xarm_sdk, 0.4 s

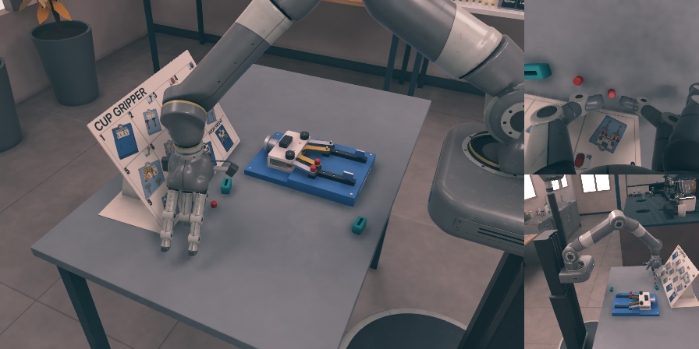R 647 176 28, 0 -1 -100, -24 97 -1, 23, tips 0 -24 158, 30 125 157, 0 22 161, -30 124 157. Base. Camera 183 821 750, 33 -72 -61, -91 -42 0
arm.set_servo_cartesian([646.7, 176.2, 28.4, -179.6, -0.2, -165.9])
arm.set_gripper_position(131)
arm.move_thumb(0.0, -24.5, 157.7)
arm.move_index(30.3, 124.7, 156.8)
arm.move_middle(0.0, 22.3, 160.6)
arm.move_ring(-30.3, 124.4, 156.9)
base.move(0.0, 0.0, 0.0)

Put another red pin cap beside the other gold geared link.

arm.set_servo_cartesian([646.8, 176.8, 6.4, -179.7, 0.0, -165.8])
arm.set_gripper_position(129)
arm.move_thumb(0.0, -24.6, 157.7)
arm.move_index(30.3, 124.6, 157.3)
arm.move_middle(0.0, 22.5, 160.4)
arm.move_ring(-30.3, 124.5, 156.8)
